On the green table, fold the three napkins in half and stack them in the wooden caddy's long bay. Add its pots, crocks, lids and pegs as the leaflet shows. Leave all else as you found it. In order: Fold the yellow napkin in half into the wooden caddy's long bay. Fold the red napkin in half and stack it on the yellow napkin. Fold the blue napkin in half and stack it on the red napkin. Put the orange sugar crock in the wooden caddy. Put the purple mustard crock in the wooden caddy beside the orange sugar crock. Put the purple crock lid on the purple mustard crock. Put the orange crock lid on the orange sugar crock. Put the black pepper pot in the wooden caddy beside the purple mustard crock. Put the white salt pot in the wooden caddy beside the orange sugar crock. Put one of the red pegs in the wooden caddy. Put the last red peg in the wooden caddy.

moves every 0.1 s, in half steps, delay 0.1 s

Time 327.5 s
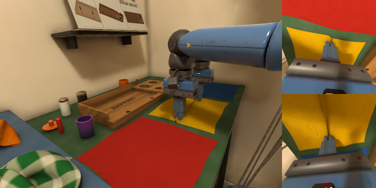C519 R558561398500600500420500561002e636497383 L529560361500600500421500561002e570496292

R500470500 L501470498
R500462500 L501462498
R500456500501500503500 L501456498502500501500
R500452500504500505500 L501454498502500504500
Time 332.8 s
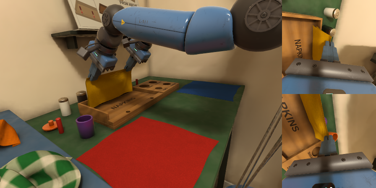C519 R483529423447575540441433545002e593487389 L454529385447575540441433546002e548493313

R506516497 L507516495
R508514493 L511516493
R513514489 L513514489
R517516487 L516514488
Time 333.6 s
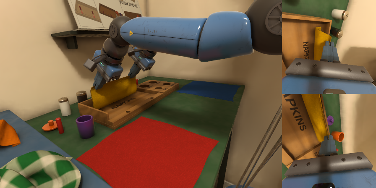C519 R487536419447575540441433545002e598490387 L459536381447575540441433545002e553495309

R520522486 L520520486
R520522486 L520522486
R521524484 L520522486
R520524486 L521524484
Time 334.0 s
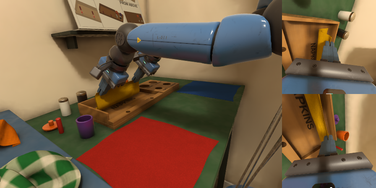C519 R492542416447575540441433545002e603492386 L463542378447575540441433545002e558496305

R520524486 L520524486
R521524484 L520524486
R520522486 L521524484
R520524486 L521522484
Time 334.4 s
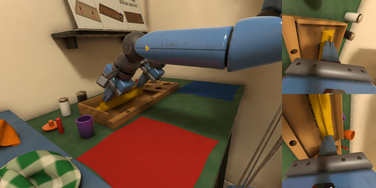C519 R496547413447575540441433545002e606493385 L467546375447575540441433545002e561496302

R520522486 L520522486
R520520486 L517520487
R517518487 L517520487
R516518488 L516516488
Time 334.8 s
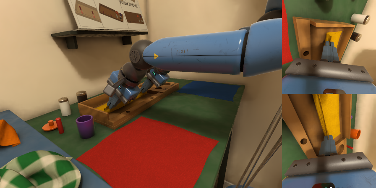C519 R501552409447575540441433545002e611494384 L472552371447575540441433545002e566496299

R515516490 L516516488
R512512491 L512512491
R508508493 L508508493
R506506497 L507506495
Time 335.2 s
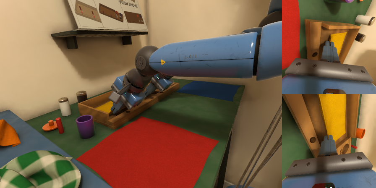C519 R504555407447575540441433545002e613494384 L475555369447574541441433545002e568496297

R504504498 L504504498
L501502498
hold
hold
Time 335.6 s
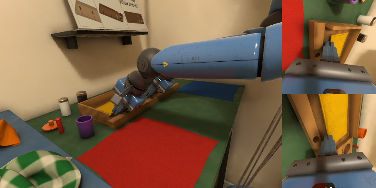C519 R504556406447575540441433545002e613495383 L475556368447575540441433546002e569496297

hold
R500494500500500500513 L500494500500498500513
R500492500 L500492500
L500494500
R502498501
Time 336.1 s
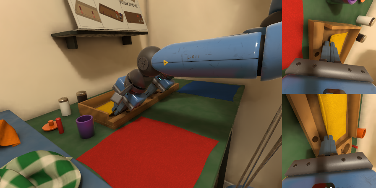C519 R504555406447575540441433545002e613495383 L475555368447575540440433545012e569496297

hold
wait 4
R501498498 L503498499
R502496497 L504496498
R505492496 L505494496
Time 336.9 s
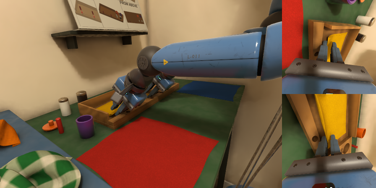C519 R504555406447575540441433545015e614495383 L476555368447575540440433545015e569496296

R508490493 L507490495
R511486493 L511486493
R514484492 L512482491
R513482489 L513482489
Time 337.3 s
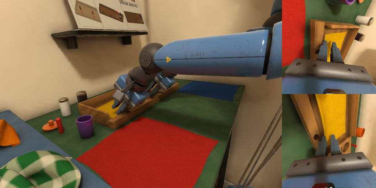C519 R506552405447575540441433545015e617495383 L478552367447575540441433545015e572496294

R513480489 L515480490
R516476488 L516478488
R516476488 L516476488
R512482491 L512480491
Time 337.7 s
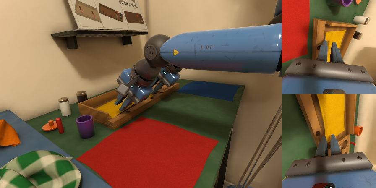C519 R509548403447575540441433545015e620496383 L480548365447575540440433545015e574496292

R510488494 L508488493
R505492496 L504492498
hold
L500500500
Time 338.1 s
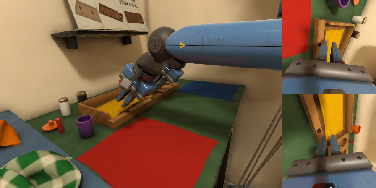C519 R511545401447575540441433545015e622496383 L482545363447575540441433545015e576496290

hold
L501500498
R504496493499500497500 L504496493499500497500
R508492482496500495506 L507492483497502494506
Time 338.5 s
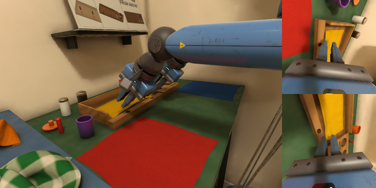C519 R512545400448575540440434545015e622496383 L483545363447575540440434545015e577496290

R513486466492500491500 L513486466493502489500
R519482451488500484512 L519482451488500484512
R519480437486500480500 L518482439486500480500
R518486427483500477517 L517486429482500478509
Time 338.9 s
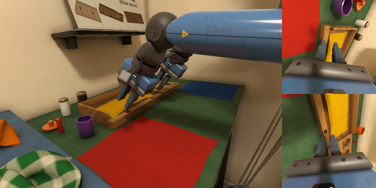C519 R515541390456583533434445550027e620496382 L486541352457583534434445551027e579495290

R515494421482500476500 L513494420481500478500
R509502415482500476505 L509502415482500476504
R503510405481500473500 L500510406481500473500
R498516398479500472504 L495516399479498472505
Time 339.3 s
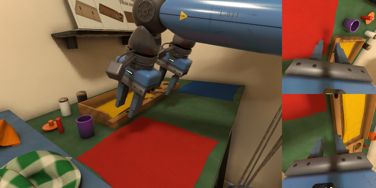C519 R517541374470593523426462556037e614495380 L488541336470593523426462556036e580495292

R494520398480500475500 L494522398480498475500
R492524404482500476503 L493526402480500475503
R499528421483500477500 L498528418482500478500
R503532442486500480500 L502534439483500481500
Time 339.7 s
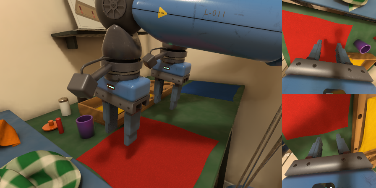C519 R516546352489599509421486560044e600490373 L487546315489599510421485560044e573496297

R507544460487500486500 L506544457486500485500
R507550472488500489500 L505550471489500487500
R504540484 L504542484
R502528497 L501528494
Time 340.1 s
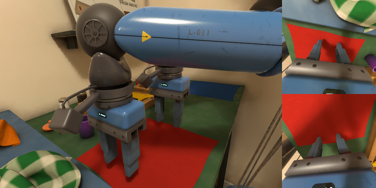C519 R517557344500600500421500561044e592486369 L488557306500600501420500560044e568496298

R501516498498500499500 L501516498
R500506500 L500506500
R500502500 L502502501
hold
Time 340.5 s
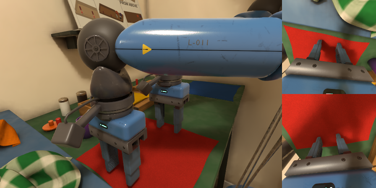C519 R517559343500600500421501561044e591485369 L488559306500600500420500560044e568496298

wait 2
R500500500 L500500500
R500502500 L500502500
R500506500 L500506500
R500508500 L500510500
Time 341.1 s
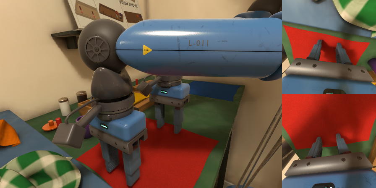C519 R517560343500600500421501561044e591485369 L488560306500600500420500560044e568496298

R500510500 L500510500
R500510500 L500508500
R500506500 L500506500
R502508501 L500508500
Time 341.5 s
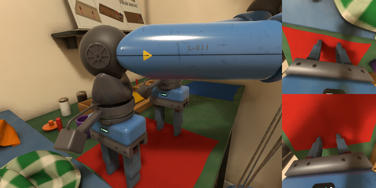C519 R517561343500600500421500561044e591485369 L488561306500600500420500560044e567496298

hold
hold
R502508501500500500492 L500508500501500498490
L500508500500500500490
L500508500500500500490
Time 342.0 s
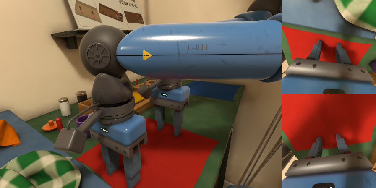C519 R517561343500600500421500561044e591485369 L488561306500600500420500560044e567496298

hold
L500508500501500498503
hold
R500508500501500498494 L500508500500500500496
hold
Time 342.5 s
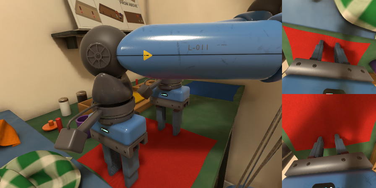C519 R517561343500600500421500561031e590485369 L488561306500600500420500560038e567496298

R502508501500500500500
hold
hold
hold
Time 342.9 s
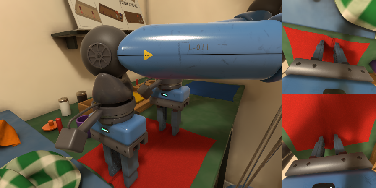C519 R517561343500600500421500561031e591485369 L488561306500600500420500561032e567496298

R502508501500500500494 L500508500501500498492
hold
hold
R499508502
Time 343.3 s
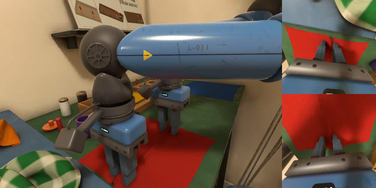C519 R517561343500600500421500561025e591485369 L488561306500600500420500561025e567496298

R499508502500500500493 L500508500500500500494
hold
hold
hold
R501508503501500498493 L497508501501500498493
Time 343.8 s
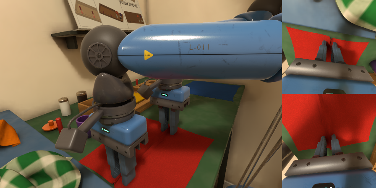C519 R517561343500600500421500561019e591485369 L488561306500600500420500561019e567496298

hold
R501508503500500500500 L498508499500500500500
hold
R501508503500500500495 L499508502500500500495
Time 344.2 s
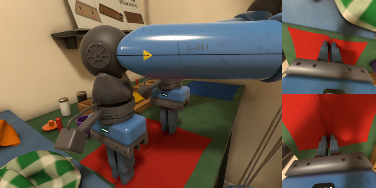C519 R517561343500600500421500561012e591485369 L488561306500600500420500561013e567496298

hold
R501508503501500498503
hold
R502508501500500500495
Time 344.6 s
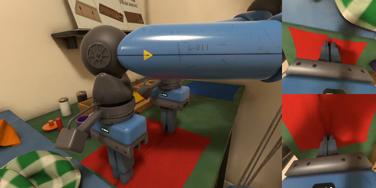C519 R517561343500600500421500561006e590485369 L488561306500600500420500561009e567496298

R502508501
hold
hold
hold
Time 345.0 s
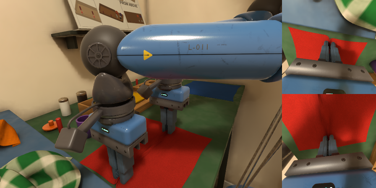C519 R517561343500600500421500561002e591485369 L488561306500600500420500561009e567496298

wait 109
R502506501 L498506499
L498504499
R502504501 L499502502
R502502501
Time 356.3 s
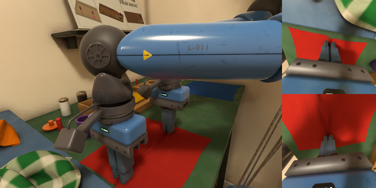C519 R517561343500600500421500561002e591485369 L488561306500600500420500561008e567497298

R502500501 L500500500
R502498501 L500498500
hold
hold
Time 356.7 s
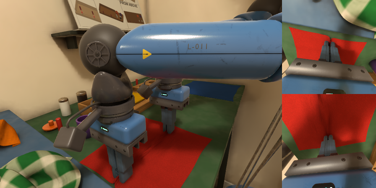C519 R517561343500600500421500561002e591485369 L488561306500600500420500561007e567497298

hold
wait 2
R502498501 L500500500
R502496501 L500498500
R500494500 L501494498
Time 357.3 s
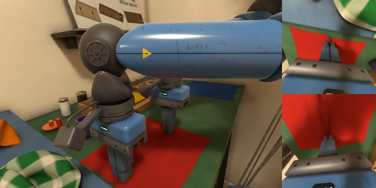C519 R517561343500600500421500561002e591485369 L488560306500600500420500561006e567496298

R500492500 L499492497500500500495
R500490500 L498490499
R500488500 L499488502
R500486500 L502486501
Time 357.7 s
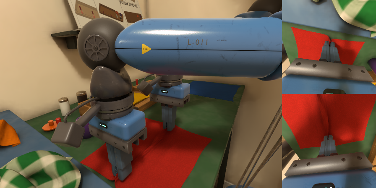C519 R517559343500600500421500561002e592486369 L488559306500600500420500561005e568497298

R500484500 L500484500
R500480500 L500480500
R500480500 L500480500
R500484500 L500484500
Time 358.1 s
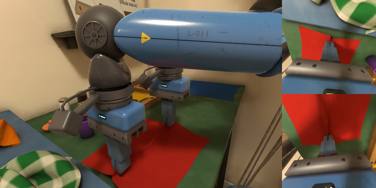C519 R517555343500600500421500561002e592486370 L488555306500600500420500561002e568496298

R502490501 L500490500
R500494500
L500498500
R500500500
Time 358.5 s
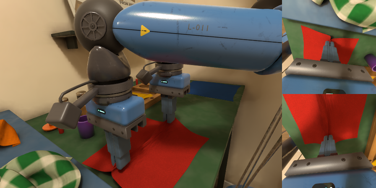C519 R517553343500600500421500561002e592486370 L488553306500600500420500561002e568496298

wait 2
R500496500 L500496500
R500492500 L501492498
R502488501 L503486499
R503484499 L503480499502500501500
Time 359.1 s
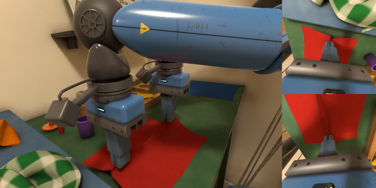C519 R517552343500600500421500561002e592486370 L488552306500600500420500561002e568496298

R500488500 L503472499
R500496500 L501468498502500504500
L500480500
hold
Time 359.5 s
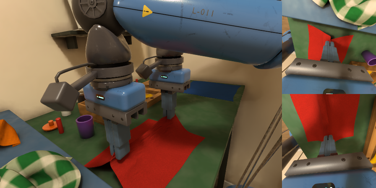C519 R517550343500600500421500561002e593486370 L488546306498600502420497560002e569496298

hold
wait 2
R499498502 L499498502
R498494503 L498496503
R497490505502500501500 L497496505
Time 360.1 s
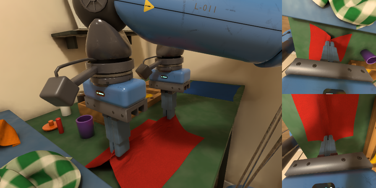C519 R517550344500600500421500561002e593486370 L488545306498600502420498560002e569496298

R497486510 L495494509
R495480513 L495490513
R495476518502500501500 L495488518
R494472522502500504500 L496484523
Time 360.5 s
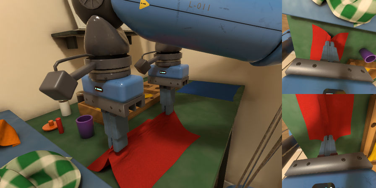C519 R516546346499600501421499561002e593486371 L487544308498600502420498560002e567496298

R495470525502500504500 L497480526502500501500
R496468528502500504500 L496476528502500504500
R499466530504500505500 L498474529
R502464533506500506500 L502470533504500505500
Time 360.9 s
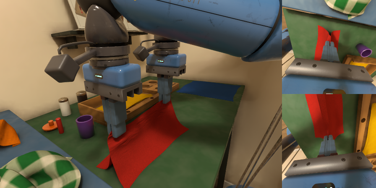C519 R515539352496600503421495561002e594487373 L486539314496600502420496560002e565496298

R504464534506500506500 L503464536505500507500
R504464537505500507500 L506462538507500508500
R506464542507500508500 L507462541508500509500
R507468548508500509500 L506466547508500509500
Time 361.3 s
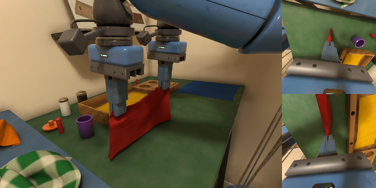C519 R516531360491599507421489560002e598489375 L487531322491599506421489560002e567496298

R505472551508500509500 L507470552508502509500
R508474560510500510500 L508472560507502511500
R508474567509500512500 L508474567509500512500
R508476571511500513500 L508478571511500513500
